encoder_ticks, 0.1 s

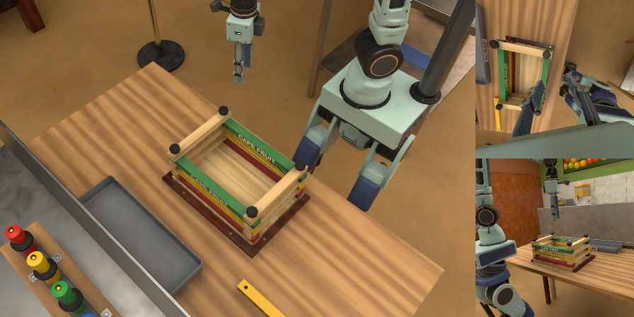R joints 39 -1 -6 117 0 64 19, 286 -254 337, 1 0 -100, -90 -44 -1, 56. Torso joints 403. Base. Camera 939 347 1154, -42 -40 -81, -68 73 -1
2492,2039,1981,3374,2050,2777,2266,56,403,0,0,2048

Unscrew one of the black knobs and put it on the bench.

2488,2072,1976,3378,2053,2738,2577,52,403,0,0,2048
